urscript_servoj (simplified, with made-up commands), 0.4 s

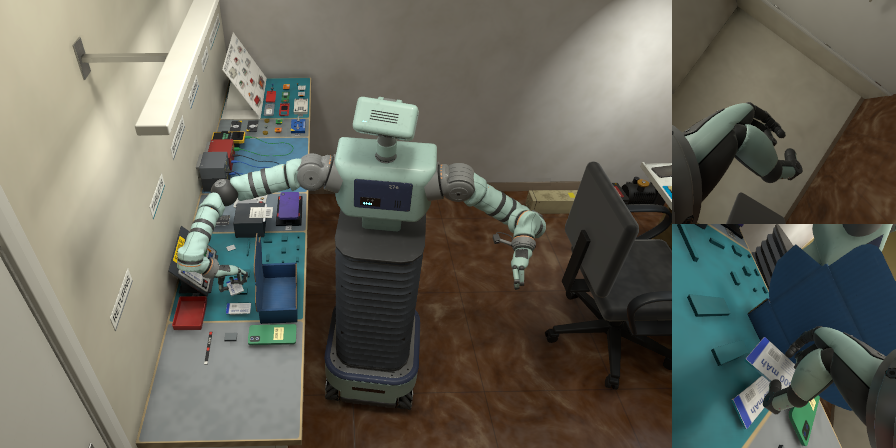R joints 20 78 -17 80 164 -124 -79, 367 -449 79, 8 17 -98, -51 86 11, 25, tips 13 14 91, 14 65 91, 6 38 53. L joints -2 57 36 136 76 -75 33, 430 401 271, 56 5 -83, -82 17 -54, 12, tips 15 -22 90, 14 -56 92, 6 -37 62. Torso joints 245. Base. Camera 1545 49 1450, -74 -10 -66, -14 99 0
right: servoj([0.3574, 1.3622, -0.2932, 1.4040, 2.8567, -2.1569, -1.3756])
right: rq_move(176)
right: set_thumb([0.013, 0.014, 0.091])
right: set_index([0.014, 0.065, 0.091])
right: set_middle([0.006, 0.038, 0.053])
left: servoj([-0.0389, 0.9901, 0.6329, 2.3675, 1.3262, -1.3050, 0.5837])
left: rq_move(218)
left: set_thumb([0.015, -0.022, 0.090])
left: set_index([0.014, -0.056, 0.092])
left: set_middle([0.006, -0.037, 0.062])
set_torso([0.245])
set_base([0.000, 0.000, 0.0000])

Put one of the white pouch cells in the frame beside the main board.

right: servoj([0.2648, 1.4019, -0.1897, 1.4184, 2.8368, -1.9275, -1.2905])
right: rq_move(224)
right: set_thumb([0.013, 0.018, 0.090])
right: set_index([0.014, 0.060, 0.090])
right: set_middle([0.006, 0.037, 0.053])
left: servoj([-0.0384, 0.9924, 0.6352, 2.3679, 1.3284, -1.3063, 0.5856])
left: rq_move(219)
left: set_index([0.015, -0.055, 0.092])
left: set_middle([0.006, -0.037, 0.061])
set_base([0.000, 0.000, 0.0006])
